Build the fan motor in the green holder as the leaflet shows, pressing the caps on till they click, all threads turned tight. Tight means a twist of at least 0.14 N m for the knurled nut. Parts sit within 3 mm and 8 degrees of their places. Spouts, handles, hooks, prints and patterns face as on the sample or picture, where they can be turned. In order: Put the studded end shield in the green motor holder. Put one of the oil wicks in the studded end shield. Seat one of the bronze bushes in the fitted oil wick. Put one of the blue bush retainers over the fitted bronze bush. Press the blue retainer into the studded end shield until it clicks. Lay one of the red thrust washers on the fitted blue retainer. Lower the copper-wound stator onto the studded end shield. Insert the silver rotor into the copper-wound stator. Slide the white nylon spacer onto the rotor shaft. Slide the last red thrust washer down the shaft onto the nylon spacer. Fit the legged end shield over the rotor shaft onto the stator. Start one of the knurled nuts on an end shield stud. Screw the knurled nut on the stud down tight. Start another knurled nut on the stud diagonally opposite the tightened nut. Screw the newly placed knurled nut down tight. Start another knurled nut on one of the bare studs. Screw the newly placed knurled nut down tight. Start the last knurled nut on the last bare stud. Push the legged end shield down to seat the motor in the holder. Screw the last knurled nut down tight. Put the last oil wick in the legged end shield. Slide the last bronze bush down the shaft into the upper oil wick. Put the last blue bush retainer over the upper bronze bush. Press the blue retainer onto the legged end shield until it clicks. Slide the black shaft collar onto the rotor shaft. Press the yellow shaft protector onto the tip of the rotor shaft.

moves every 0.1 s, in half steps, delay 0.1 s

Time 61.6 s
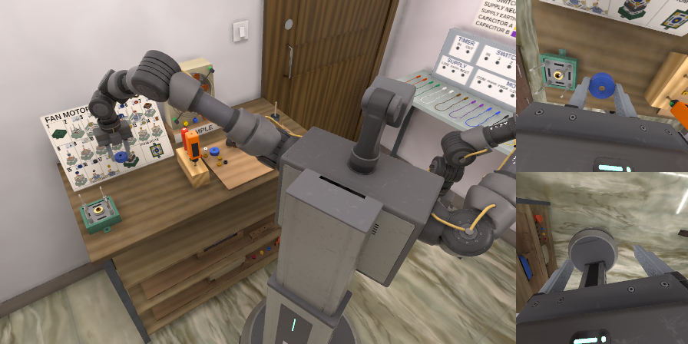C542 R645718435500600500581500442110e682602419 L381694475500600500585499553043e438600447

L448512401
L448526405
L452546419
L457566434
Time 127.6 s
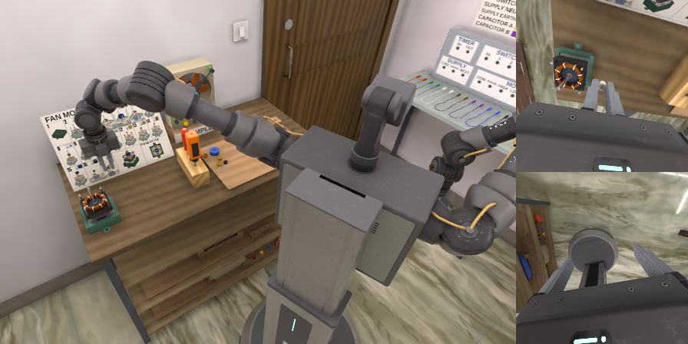C542 R645718435500600500581500442110e683602420 L372694460500600501584500554014e434605439

L461486437
L469490450
L478496464
L487504477
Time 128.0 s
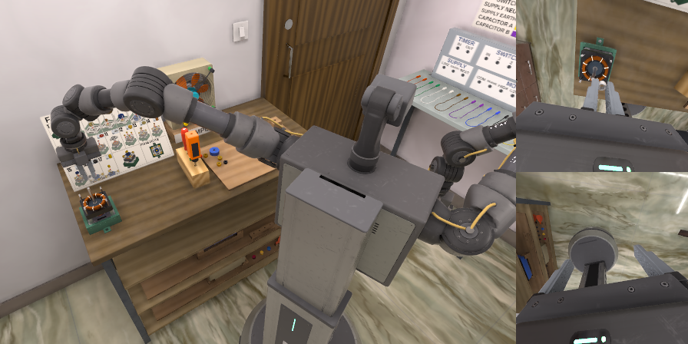C542 R645718435500600500581500442110e683602420 L365692447500600500584500554014e432608439

L495508489
L498506496
hold
L500500500
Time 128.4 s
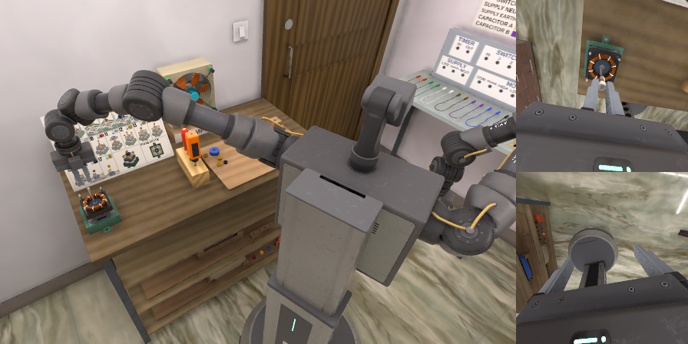C542 R645718435500600500581500442110e683602420 L363693445500600500584500554014e432609438

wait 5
L500500500
hold
hold
L500512500
L499522503
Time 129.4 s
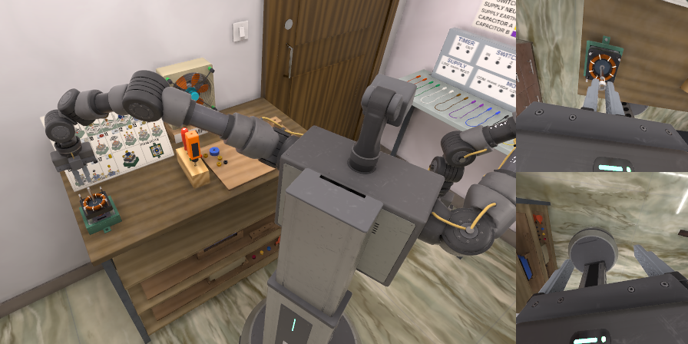C542 R645718435500600500581500442110e683602420 L363694445500600500584500554014e432610438

L499528503
L500528500
L500526500
L500526500
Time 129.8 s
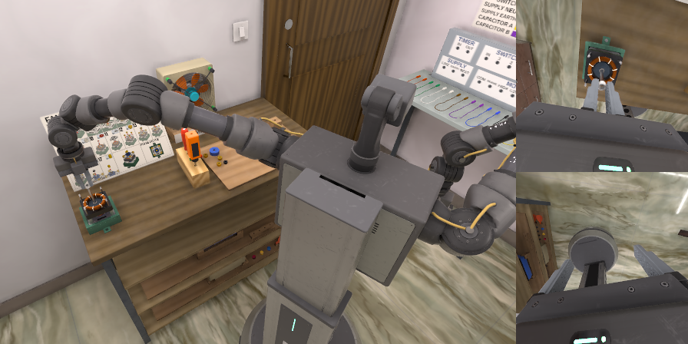C542 R645718435500600500581500442110e683602420 L363700445500600500584500554014e430613438

L500538500
L499552498
L500558500
L502556499
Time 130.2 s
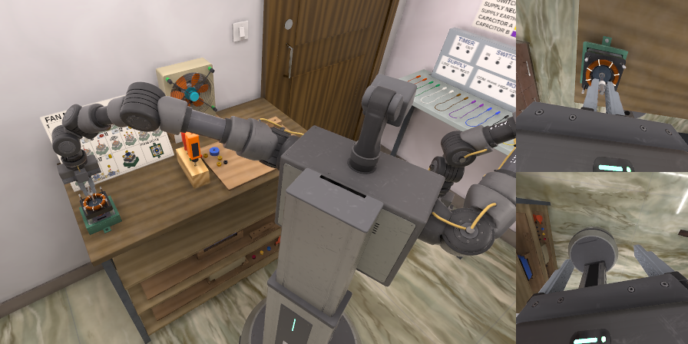C542 R645718435500600500581500442110e683602420 L363708445500600500584500554014e429617437

L502544499
L502530499
L500516500
L500510500
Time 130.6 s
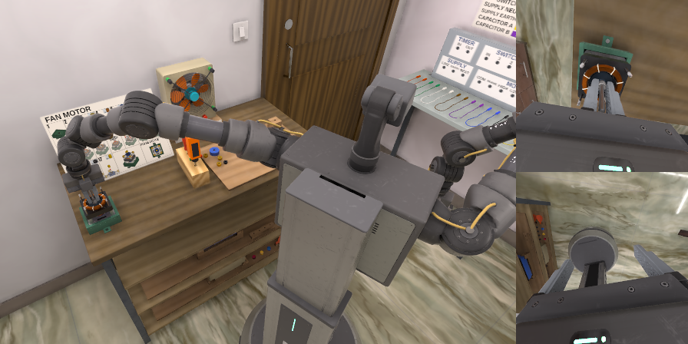C542 R645718435500600500581500442110e683602420 L363717445500600500584500554014e426622436

hold
hold
hold
L498502501
hold
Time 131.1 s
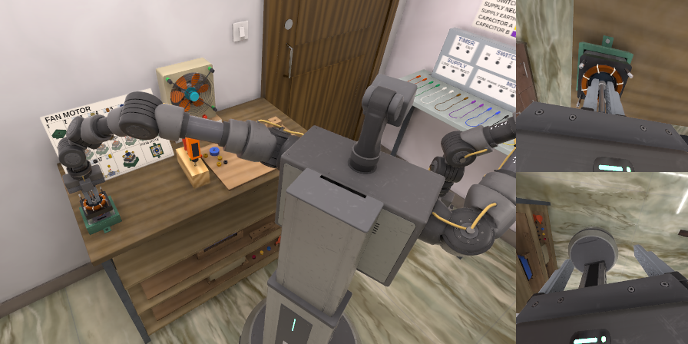C542 R645718435500600500581500442110e683602420 L363717445500600500584500554014e426623436

L500502500
hold
L500502500500500500510
L500502500500500500509
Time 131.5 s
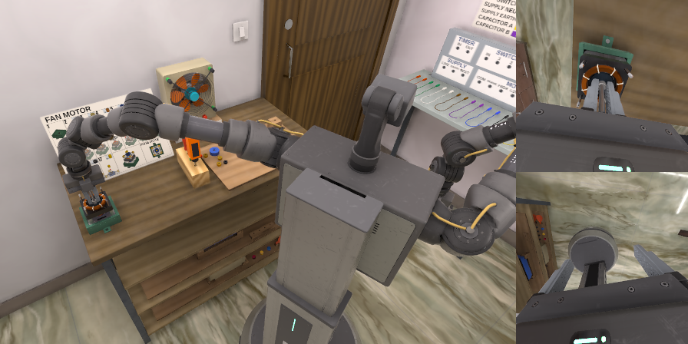C542 R645718435500600500581500442110e683602420 L363717445500600500584500554014e426623436

hold
hold
L500498500
L500490500
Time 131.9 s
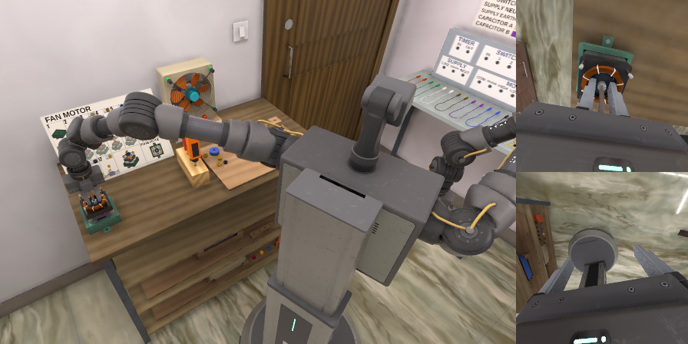C542 R645718435500600500581500442110e683602420 L363717445500600500584500554023e426623436

L500478500
L500458500
L502438499
L502426499
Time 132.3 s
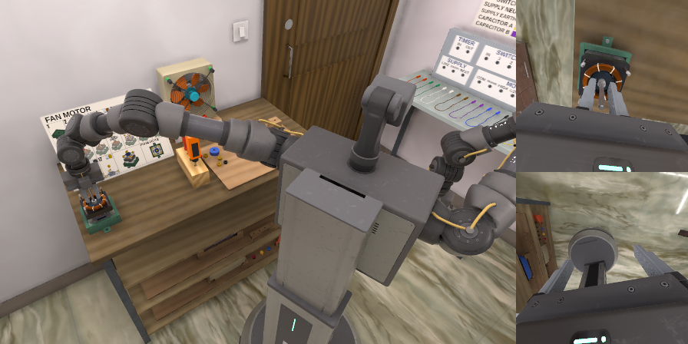C542 R645718435500600500581500442110e682602420 L363711445500600500584500554023e428618437

L504426503
L510440515
L517454532
L531464554
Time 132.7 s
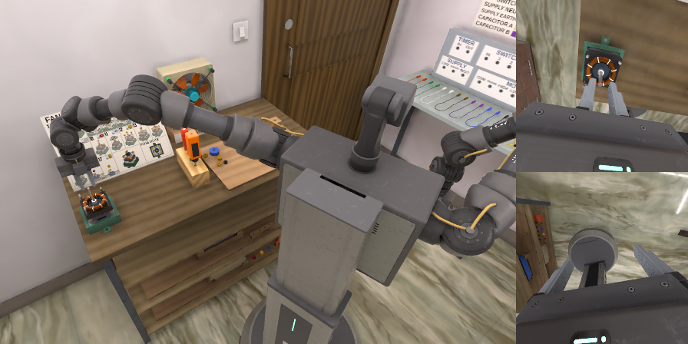C542 R645718435500600500581500442110e682602420 L365697447499600500584500554023e432609439

L542470573499500498513
L552474586
L557478590
L560480593
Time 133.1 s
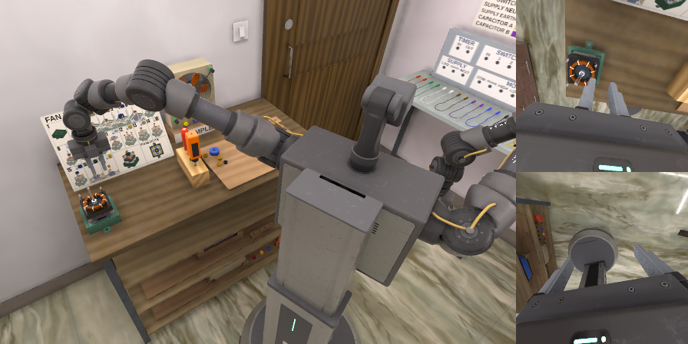C542 R645718435500600500581500442110e682602420 L374691463500600499584501554036e437601444

L562482592
L564484591502500499500
L565484589e515482517
L570486586
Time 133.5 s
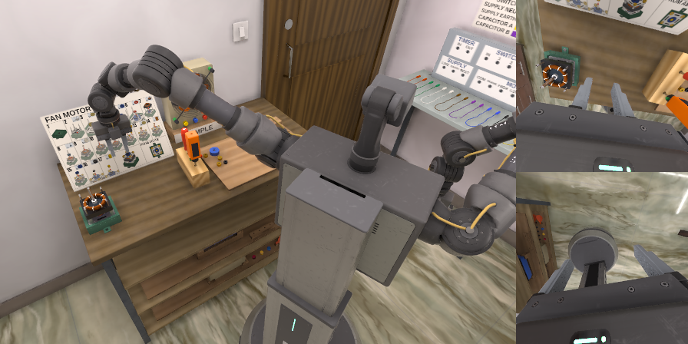C542 R645718435500600500581500442110e682602420 L387687482500600500584500554036e441595448

L573486582
L576486579
L579488577
L586490572
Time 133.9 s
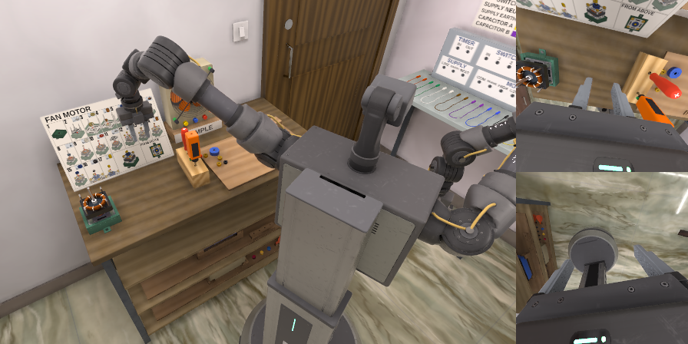C542 R645718435500600500581500442110e682602420 L402684499500600500584501554036e444592454

L589492566
L594492557
L600496550
L604500541e502500508
